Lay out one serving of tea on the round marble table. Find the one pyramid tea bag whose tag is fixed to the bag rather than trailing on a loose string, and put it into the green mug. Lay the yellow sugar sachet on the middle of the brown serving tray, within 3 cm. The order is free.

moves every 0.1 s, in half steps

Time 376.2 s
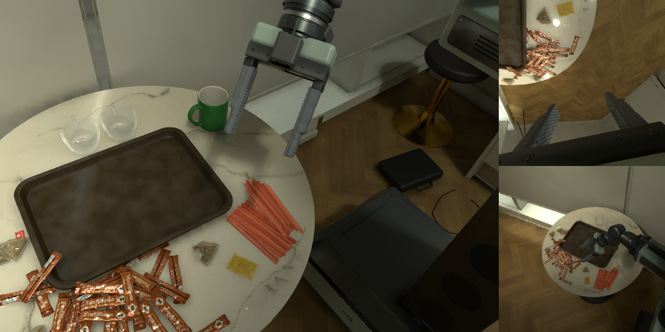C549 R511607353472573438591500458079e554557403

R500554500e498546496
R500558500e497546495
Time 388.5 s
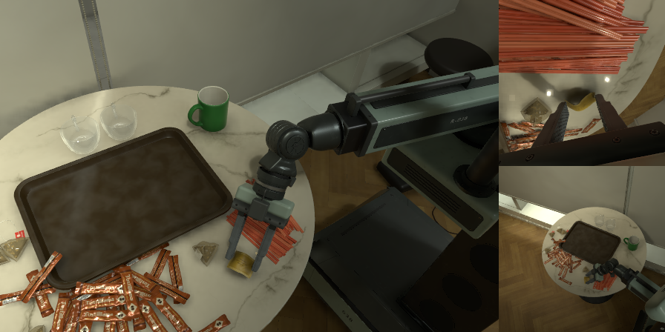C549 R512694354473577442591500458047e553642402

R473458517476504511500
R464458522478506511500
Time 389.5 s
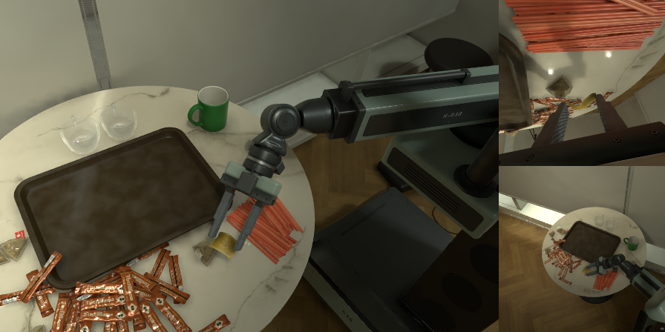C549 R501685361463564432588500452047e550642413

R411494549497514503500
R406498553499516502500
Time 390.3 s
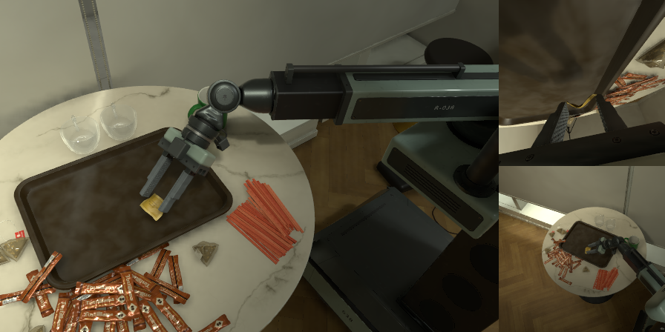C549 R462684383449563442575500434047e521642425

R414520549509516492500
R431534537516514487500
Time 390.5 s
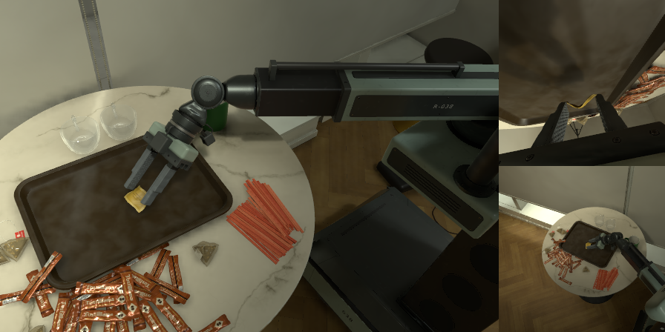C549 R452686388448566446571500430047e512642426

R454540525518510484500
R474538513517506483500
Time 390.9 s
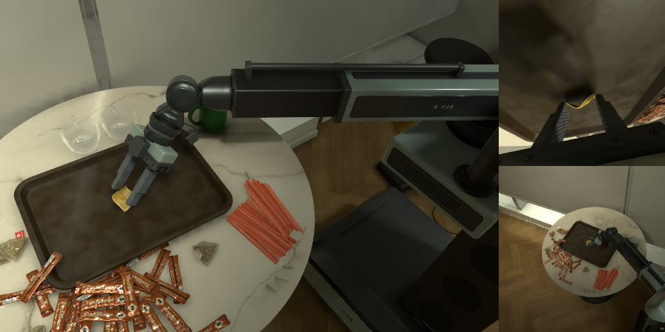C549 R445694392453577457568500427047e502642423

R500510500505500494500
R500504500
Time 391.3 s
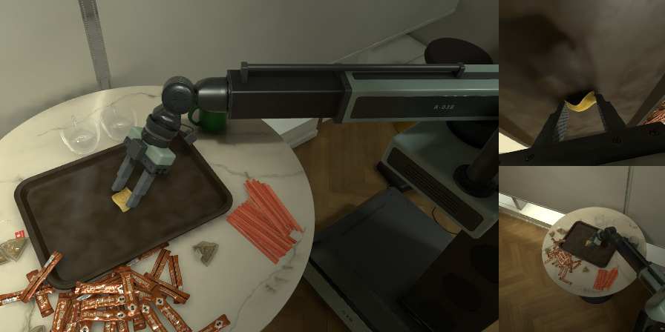C549 R445695392455579459568500427047e500642422

hold
R501500498500500500528
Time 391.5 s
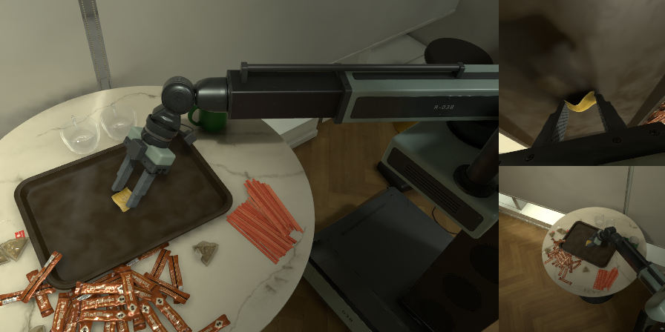C549 R445695392455579459568500427047e500642422

hold
hold
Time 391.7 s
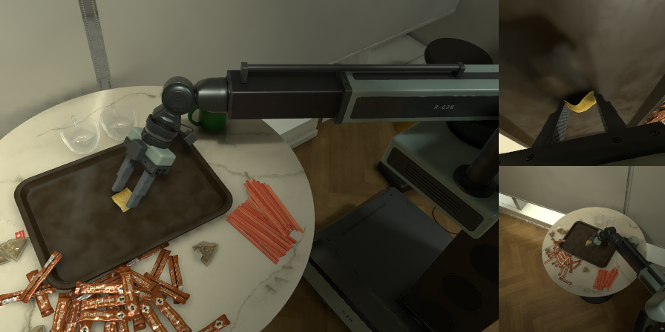C549 R445695392455579459568500427047e500642422

hold
hold
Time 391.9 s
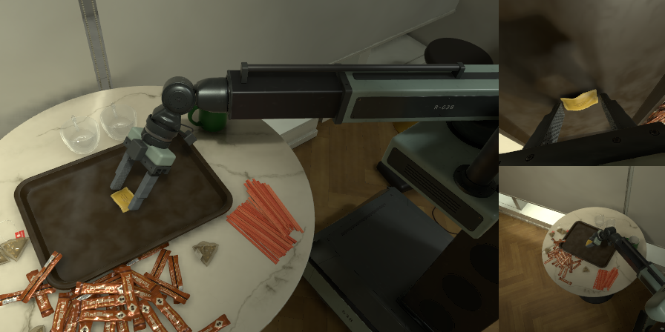C549 R445695392455579459568500427075e500642422

hold
hold
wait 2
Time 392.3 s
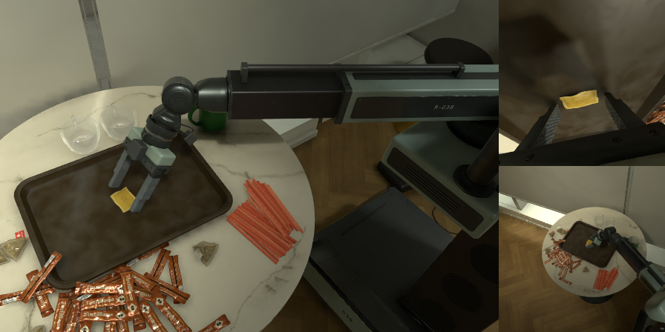C549 R445695392455579459568500427075e500642422

R501488498495500506500
R505476497490502512500
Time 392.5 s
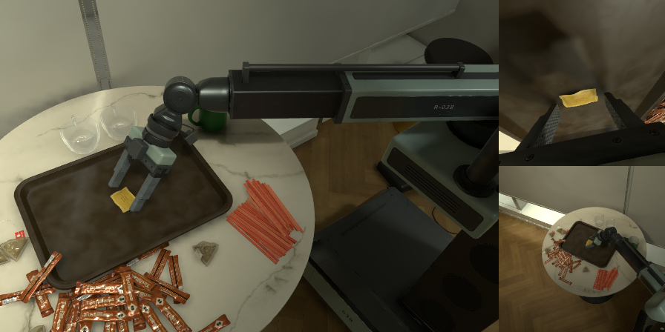C549 R446694391453577457568500426075e501642423

R522462489485504519500
R539456477482504519497
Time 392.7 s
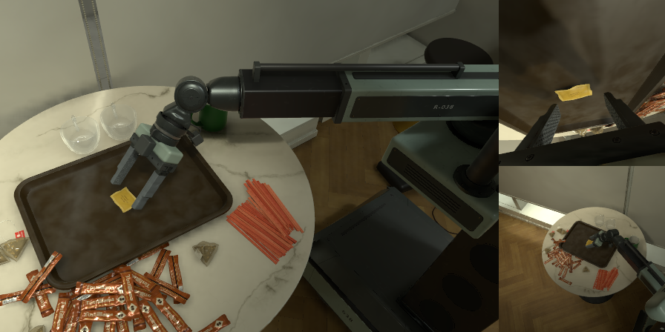C549 R448690390447571454566500425075e506642424

R561462462485508516500
R577472449490510512500
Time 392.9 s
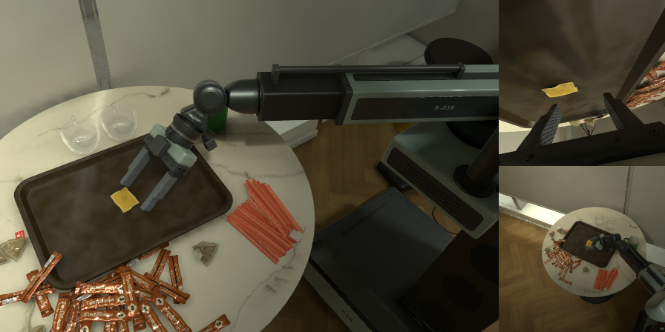C549 R455686386442566452564500423072e516642422

R588484442495510506500
R589494441499510502500
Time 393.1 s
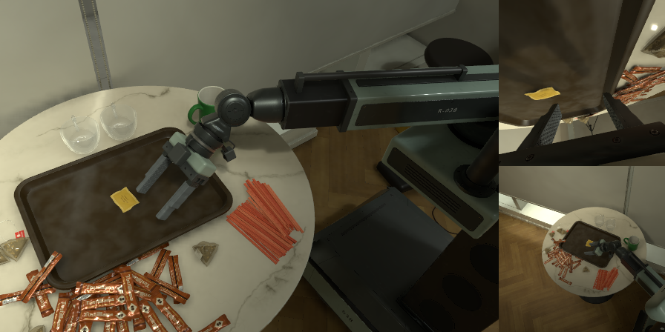C549 R465685380439564453561500421072e527642417

R588500440500512500500
R586500441500512500500
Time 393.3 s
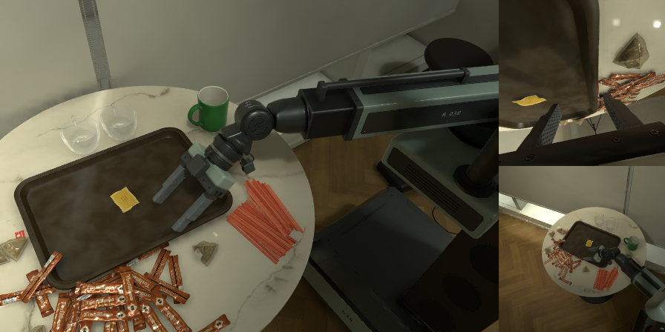C549 R474685373437564456557501418072e538642411

R582500446500510500500
R572502453498508499500
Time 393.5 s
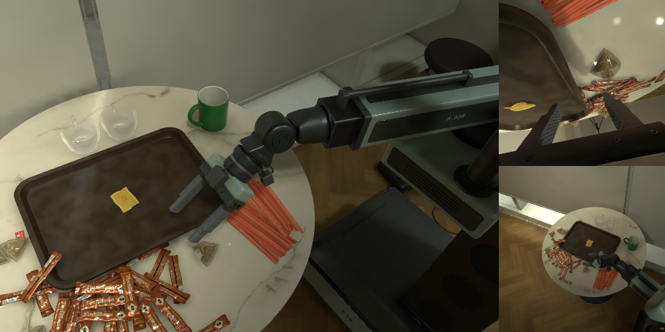C549 R483685368435564459554501416072e548642405

R560502461500506497500
R546504468501506498500
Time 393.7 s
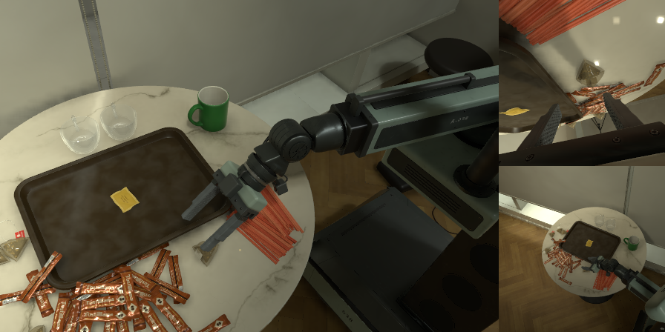C549 R488685364435564460552500415072e554642401

R535504476501504498500
R523504485501502498500
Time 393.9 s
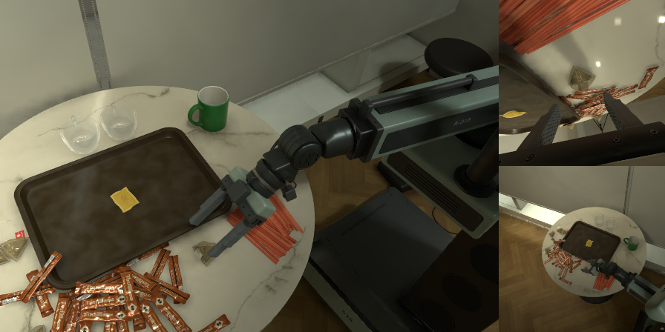C549 R492686362434565462551500414072e558642398

R511504493
hold
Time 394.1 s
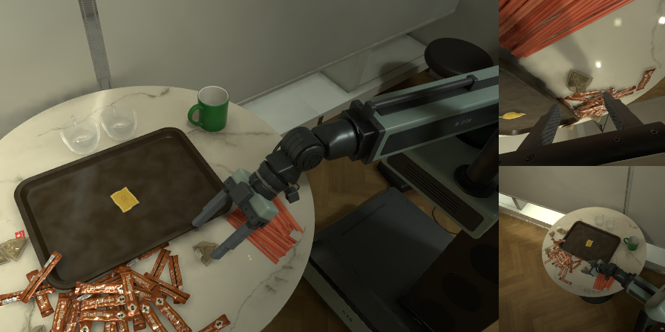C549 R492686361434565462551501414072e559642397

hold
R500500500
R500502500498500499500
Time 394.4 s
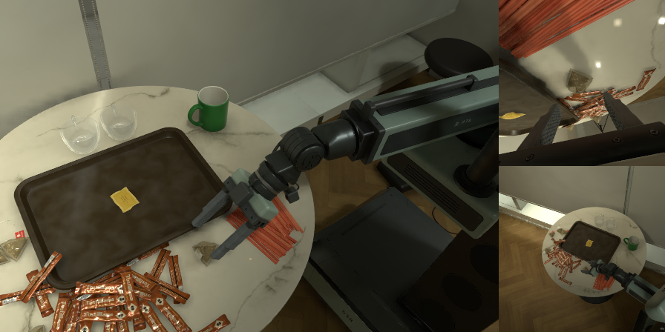C549 R492686361435565462551500414072e559642397

R502510501502500494500
R502520501506500489500
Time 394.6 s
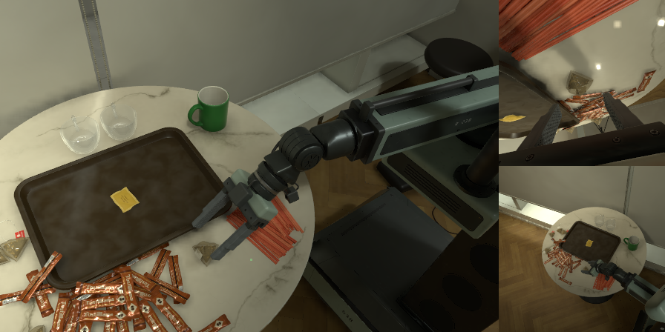C549 R493687361436567463551500414072e559642397

R500530500510500485500
R500536500511500480500
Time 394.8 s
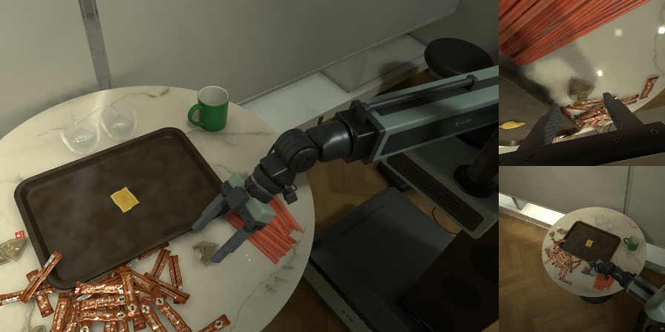C549 R493691361440572465551500414072e556642395

R500534500511500480500
R500528500510500485460
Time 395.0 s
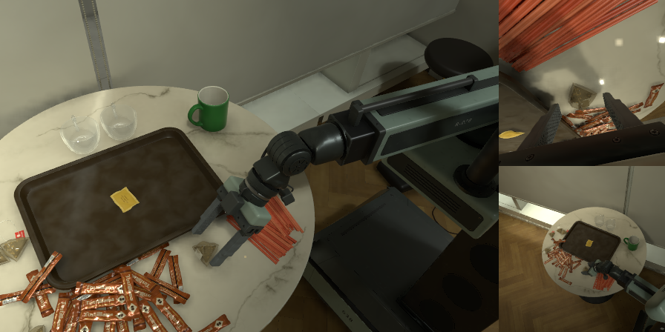C549 R493694361445577468551500414072e553642394

R500518500506500489460
R500510500504500495460
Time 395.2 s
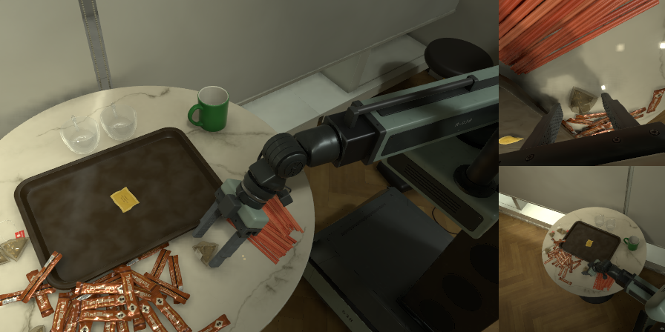C549 R492695361448580469551500414051e551642392

R500504500501500498460
R500502500501500498477
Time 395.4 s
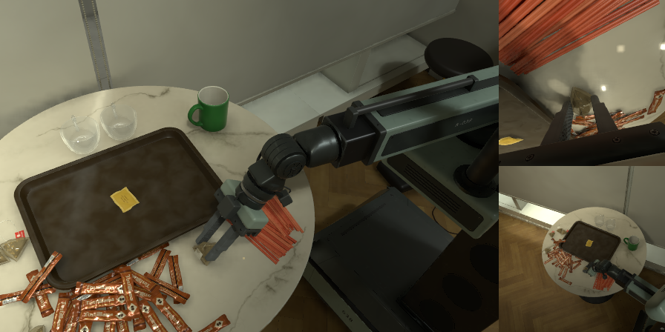C549 R493696361448580470551500414032e550642392

hold
hold
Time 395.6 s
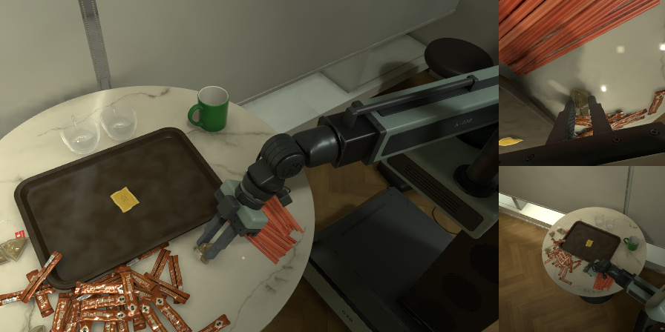C549 R492696361448580470551500414013e550642392

hold
hold
